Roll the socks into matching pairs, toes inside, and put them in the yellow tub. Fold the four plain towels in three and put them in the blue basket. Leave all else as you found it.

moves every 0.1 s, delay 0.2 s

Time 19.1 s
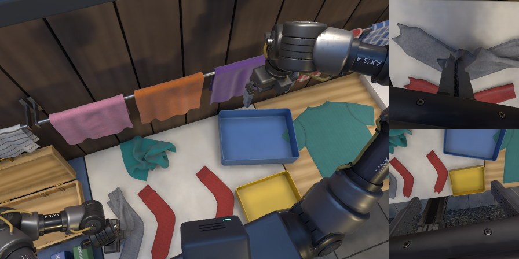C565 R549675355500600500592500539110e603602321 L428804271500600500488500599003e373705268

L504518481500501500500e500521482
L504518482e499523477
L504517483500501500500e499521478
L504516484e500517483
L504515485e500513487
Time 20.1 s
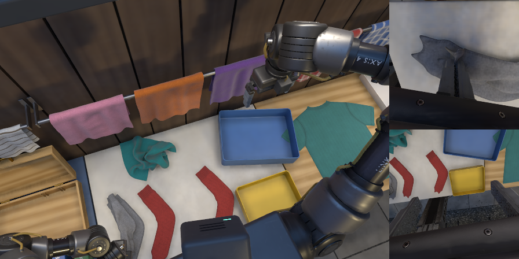C565 R549675355500600500592500539110e603602321 L432820255500600500491500600003e374721254

hold
hold
L500500500
hold
L499497502
L498492506
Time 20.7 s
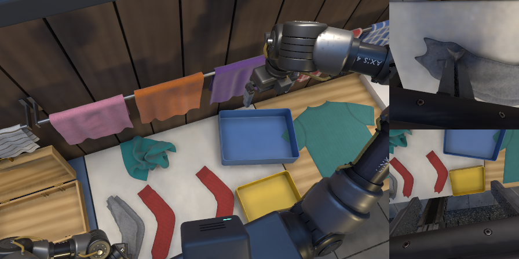C565 R549675355500600500592500539110e603602321 L432821253500600500491500600003e374722253

L496486512
L495482516
L493477521
L492474524
L491470527
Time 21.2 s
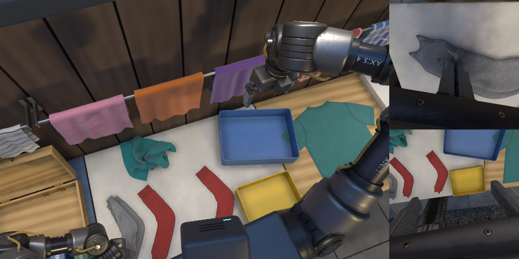C565 R549675355500600500592500539110e603602321 L430814260500600500491500600003e373716258

L491468528
L491466530
L491465531
L490465531e496464516
L491466530e498466514
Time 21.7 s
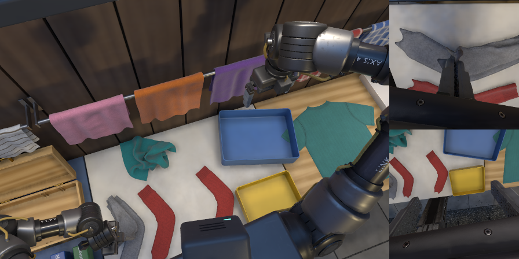C565 R549675355500600500592500539110e603602321 L426797274500600500491500600003e370701266

L491467530e497466511
L492469528e498469509
L493469528
L494470527
L494469529
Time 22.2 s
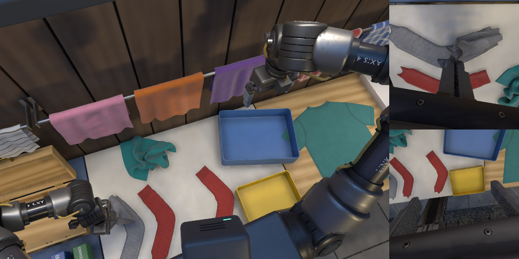C565 R549675355500600500592500539110e603602321 L422783287500600500491500600003e370688271

L494469530
L495468530500499500500
L495469530e505472508
L496471529500499500500e508466510
L498473527500499500500e511468511
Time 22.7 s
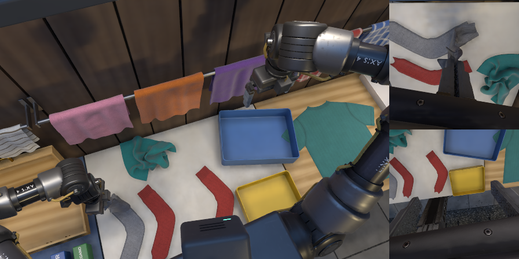C565 R549675355500600500592500539110e603602321 L418765303500600500490500600003e371672276

L500477524e509476509
L501482519500498500500
L503487516
L505492513
L507495512500499500500
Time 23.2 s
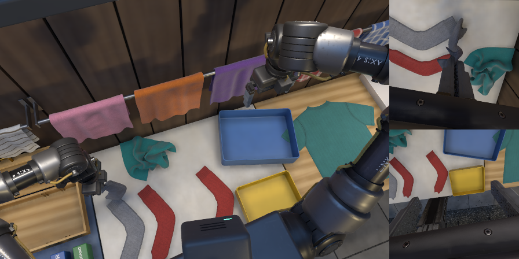C565 R549675355500600500592500539110e603601321 L419755315500600500488500599003e376661280

L508496511
L510496511500499500500
L510496510500499500500
L509496509
L509497508501499500500
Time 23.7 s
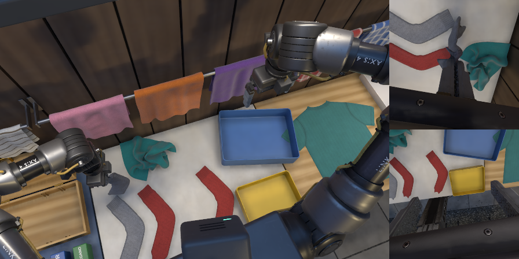C565 R549675355500600500592500539110e603601321 L423753320500600500486500599003e380660285

L508498507
L506499505500499500500e508494506
L504499504e506491504
Le503495502
hold
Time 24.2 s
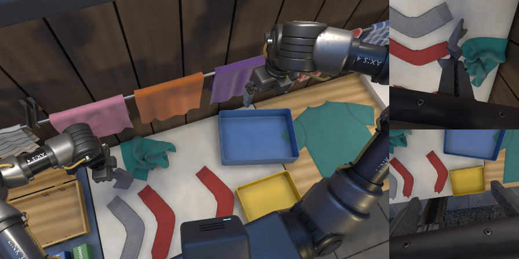C565 R549675355500600500592500539110e603602321 L426752323500600500485500599003e383659287

hold
hold
hold
hold
hold
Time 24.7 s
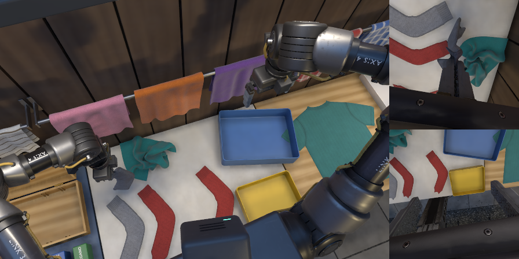C565 R549675355500600500592500539110e603602321 L426752324500600500485500599003e384657288

hold
hold
hold
hold
hold
hold
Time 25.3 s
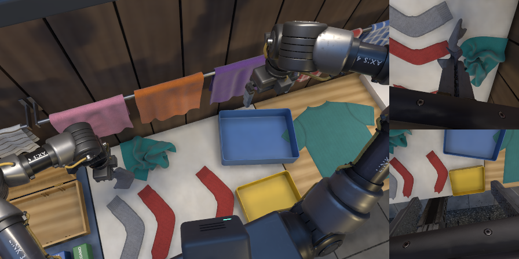C565 R549675355500600500592500539110e603602321 L426752324500600500485500599003e384657288

hold
hold
hold
hold
hold
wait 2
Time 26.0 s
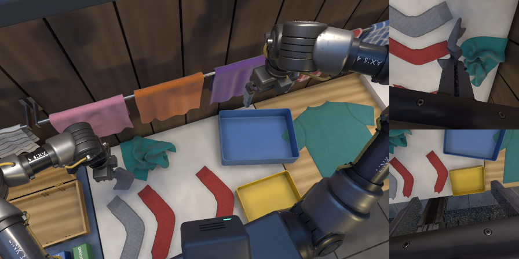C565 R549675355500600500592500539110e603602321 L426752324500600500485500599003e384657288

hold
L500501498
L499502496
L499504494
L499506492
L498507491
L498507490
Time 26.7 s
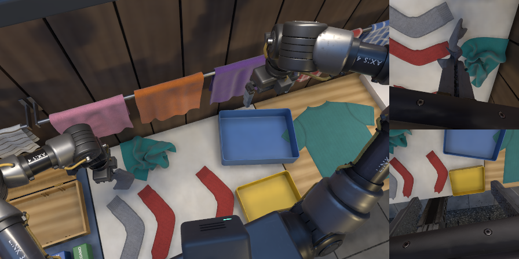C565 R549675355500600500592500539110e603602321 L426752322500600500485500599003e383658288

L498508490
L498508490
L499509490
L499510489
L499511488
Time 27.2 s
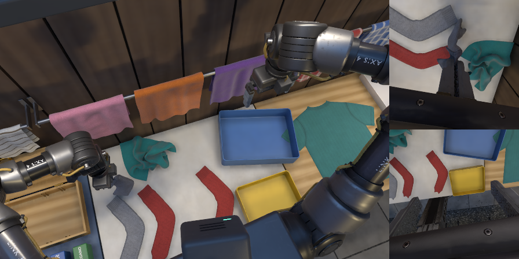C565 R549675355500600500592500539110e603602321 L425757317500600500485500599003e381661285

L499511488
L499512487
L499514486
L499514486
L500514485
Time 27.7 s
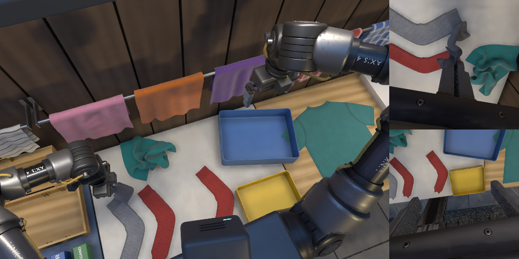C565 R549675355500600500592500539110e603602321 L425762312500600500485500599003e379665284

L501514485
L501514486
L502515485
L503515484
L504517483
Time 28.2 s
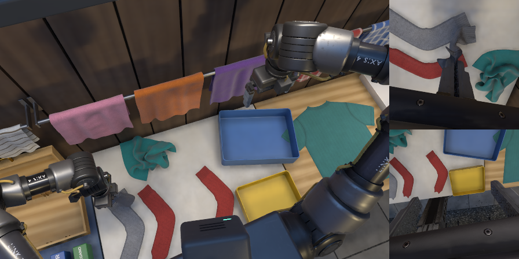C565 R549675355500600500592500539110e603602321 L425769305500600500485500599003e377671282

L504517483500501500500
L504518482
L504517482500501500500e500513499
L504517483500501500500
L504515486500502500500
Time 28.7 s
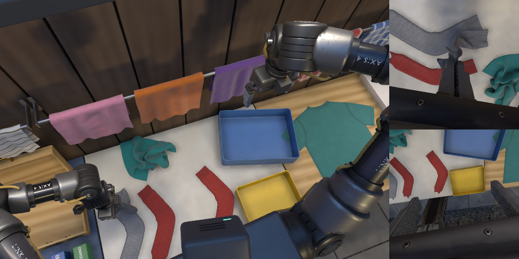C565 R549675355500600500592500539110e603602321 L427777297500600500486500599003e376679281

L504512488
L503508491
L501504495
L500502498
hold
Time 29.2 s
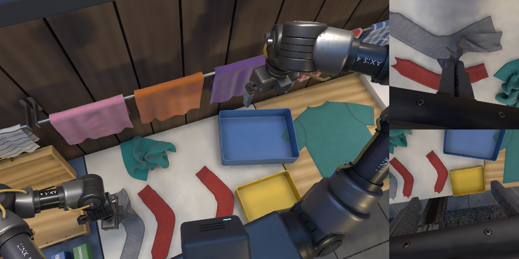C565 R549675355500600500592500539110e603602321 L428784290500600500488500599003e376685281

hold
hold
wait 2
L501502497
L503506495
L504510491500501500500
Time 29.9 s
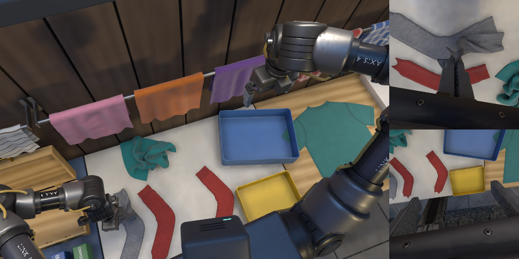C565 R549675355500600500592500539110e603602321 L428785289500600500488500599003e376685280

L504512489
L505515487500501500500
L506516486500501500500
L507518485
L507518484500501500500
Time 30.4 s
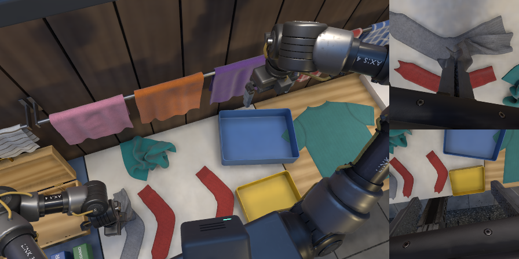C565 R549675355500600500592500539110e603602321 L431791284500600500489500599003e378692280

L507518484500502500500
L506516485
L505516485500502500500
L504516485
L503516485500502500500
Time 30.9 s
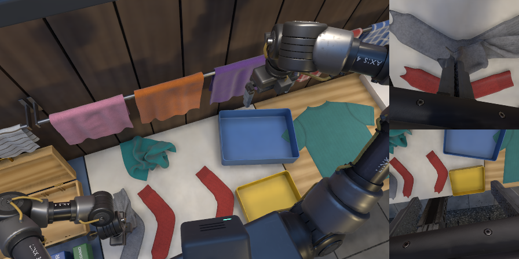C565 R549675355500600500592500539110e603602321 L434799277500600500491500600003e379700279

L501516484500502500500
L500516483500503499500e495521479
L499516483e493520477
L498516484501503500500e495518480
L499515485501503500500e497514484
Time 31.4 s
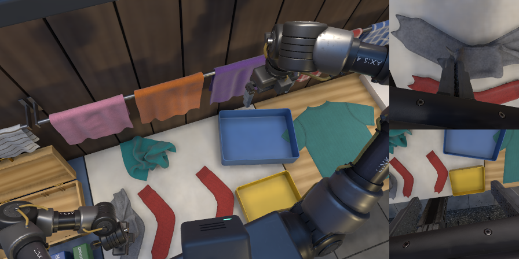C565 R549675355500600500592500539110e603602321 L435808269500600499495501600003e378711271

L499514485500503500500e497512485
L498513485500504500500
L498513485500505500500
L497513484500504500500e494513477
L497513485500504500500e494514473
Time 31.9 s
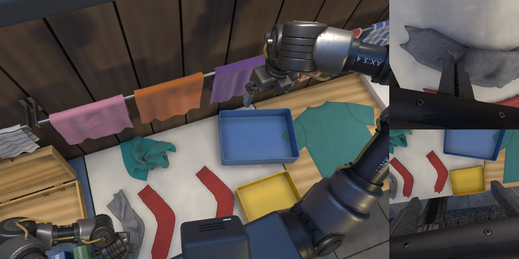C565 R549675355500600500592500539110e603602321 L434814262500600500500500600003e377716265

L496511487500504500500e494511475
L498509489500504500500e496507484
L498507492500503500500
hold
hold
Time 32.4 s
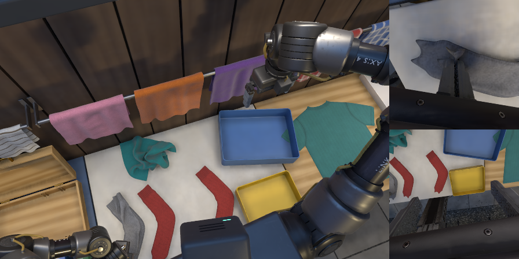C565 R549675355500600500592500539110e603602321 L432821254500600500508500600003e374722253

L500500499
hold
hold
hold
hold
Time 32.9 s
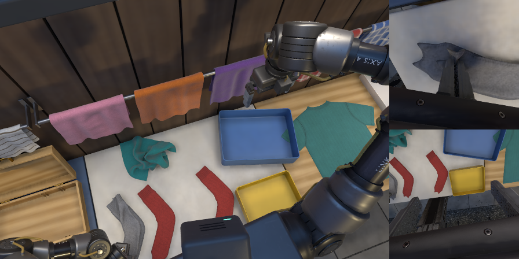C565 R549675355500600500592500539110e603602321 L432821254500600500509500600003e374722253

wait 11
L500500499501501500514
L500500498
L500500496501502500500
L500500495501503500518
L500500494502504499500
L501500494502503499510
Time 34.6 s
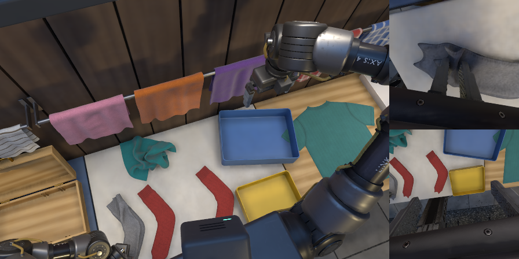C565 R549675355500600500592500539110e603602321 L432821253500600501510499599017e374723252

L501499494502503500500
L500499495502503500504
L500500496502503500500
hold
L500501499
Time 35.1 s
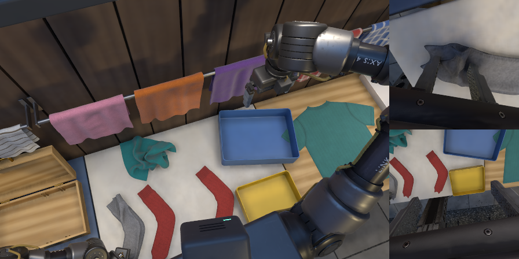C565 R549675355500600500592500539110e603602321 L432821250500600504516496599044e372723247

L500501500
L500503499
L500503500
L500503500
L500502500
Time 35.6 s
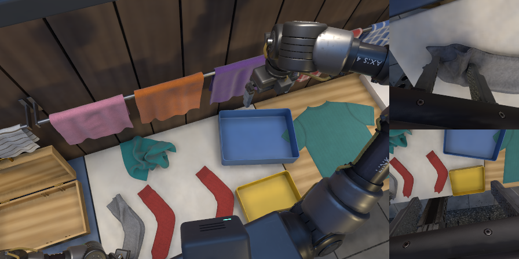C565 R549675355500600500592500539110e603602321 L432822250501600505517495598044e372723245

hold
L500501500
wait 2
L500501500500500500496
L500501501500500500490
L500501501501500499490
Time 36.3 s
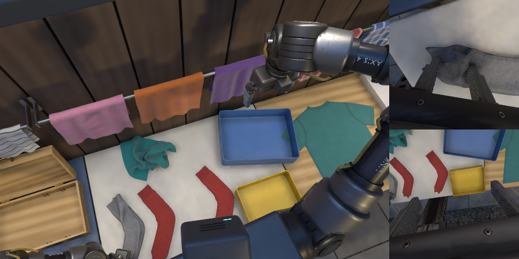C565 R549675355500600500592500539110e603602321 L432823250500600505517495598044e372723245

L500501502501500499492
L500501502
L501501503501500500491
L501501503
L501501503501500500493
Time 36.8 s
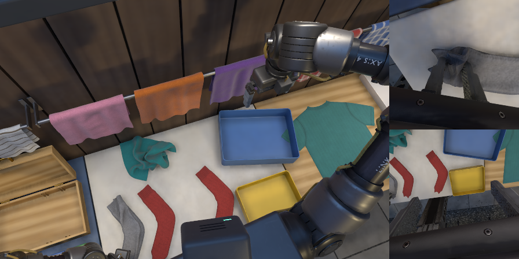C565 R549675355500600500592500539110e603602321 L432823250501600506517494598027e371723244

hold
L500501503501500500496
L500501503
L500501503501500500500
hold
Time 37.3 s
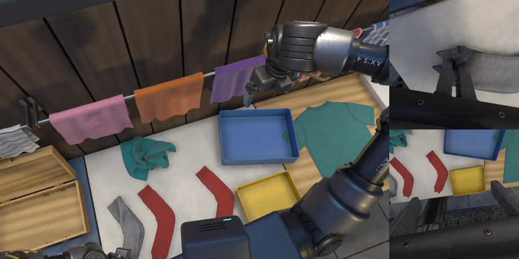C565 R549675355500600500592500539110e603602321 L433823252501600507517492598007e371723244

L500501502
hold
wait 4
L501499502497500500500
L501497502494500501500
L501494503490500502500
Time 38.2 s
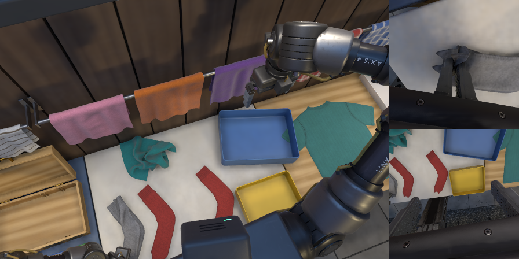C565 R549675355500600500592500539110e603602321 L433823252501600508517492598007e371723244

L501492503486500502500
L500491504483500503500
L500490503482500504500
L500491503482500504500
L500493504483500504500
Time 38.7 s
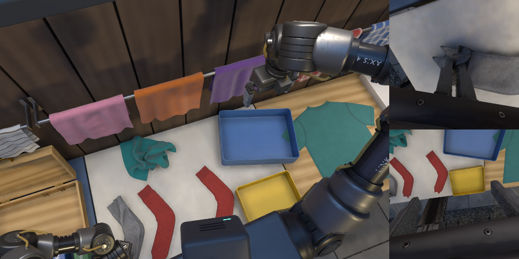C565 R549675355500600500592500539110e603602321 L433819254499599487517513598007e380721264

L500496505484500503500
L501499506485500503500
L501501507485500503500
L502501508485500503500
L502502508486500502500e527499524
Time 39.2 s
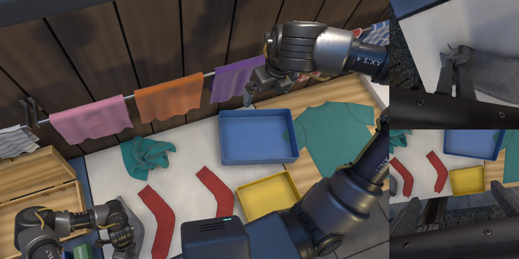C565 R549675355500600500592500539110e603602321 L434817256493592461516540590007e390721277

L502502508486500502500e529497526
L501502509488500502500e528499522
L502502508489500502500e528501519
L501502506491500502500e524500515
L501502505493500501500e520500512
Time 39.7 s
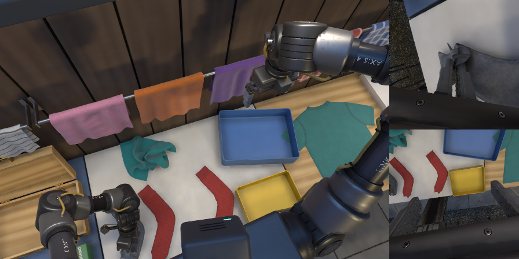C565 R549675355500600500592500539110e603602321 L434818260490581442514559579007e400720286

hold
hold
hold
L500500502500500501500
L500501504499500501500
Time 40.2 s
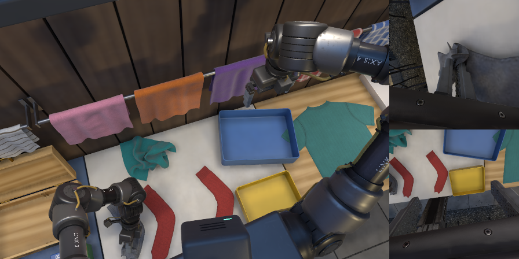C565 R549675355500600500592500539110e603602321 L435819262489574434513567573007e408720290

L501501506
L501501506499500500497
L501500505
L500500503499500500505
L500499501
